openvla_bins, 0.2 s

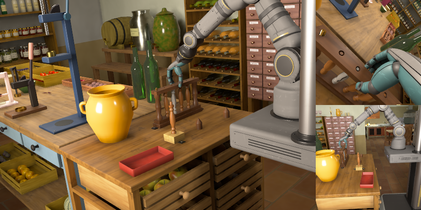R 75 -87 1452, 10 95 29, -67 -15 73, 29, tips 13 17 105, 18 58 106, 3 59 105. Base. Camera 506, -10 -95 -30

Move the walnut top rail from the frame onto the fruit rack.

127 121 126 128 128 128 39 129 135 126 128 123 127 128 126 127 128 128 128
